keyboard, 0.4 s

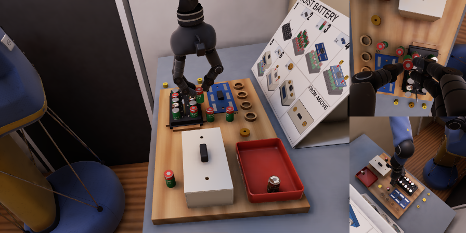R 11 372 561, 1 100 0, -99 1 -12, 14, tips 0 -19 176, 15 19 178, -15 16 177. Base. Camera 515, -9 64 76, 99 15 0

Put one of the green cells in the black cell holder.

> a45 r21 w74 q3 x14
